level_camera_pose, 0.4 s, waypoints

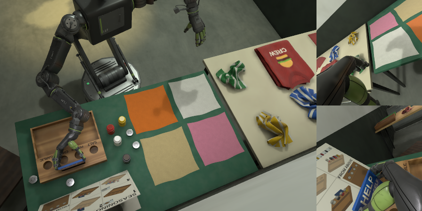R -278 1106 232, 35 37 -86, -93 2 -37, 96, tips 15 -14 122, 22 107 123, 4 107 125, -13 101 122, -28 101 104. L 308 1010 945, 0 100 0, -60 0 80, 96, tips 15 12 123, 21 -106 124, 4 -106 125, -13 -107 122, -28 -104 102. Base. Camera 1216, 10 89 44, 99 -11 0
R430776308535537414407502463096t500500500i500500500m500500500r500500500l500500500 L577752486500600500440500580096t500500500i500500500m500500500r500500500l500500500 B500500500

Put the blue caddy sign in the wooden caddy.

R431777307535537414407502463091t501511503i498491502m500495500
